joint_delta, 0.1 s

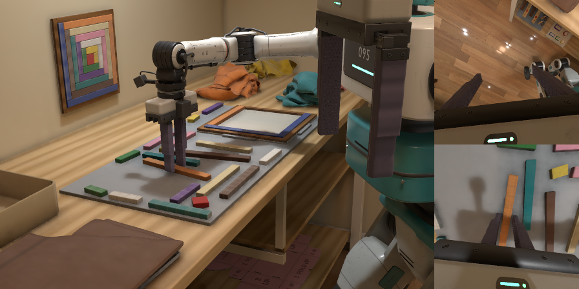R joints 80 44 -77 93 -97 96 95, 498 -236 28, 0 0 -100, -74 -67 0, 30. L joints -4 125 21 89 126 -104 11, 369 450 301, 0 0 -100, 0 -100 0, 128. Torso joints 272. Base. Camera 620 998 507, -17 -93 -33, -98 19 -2

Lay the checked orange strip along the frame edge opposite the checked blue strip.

R500500500500500500505484 B500500500
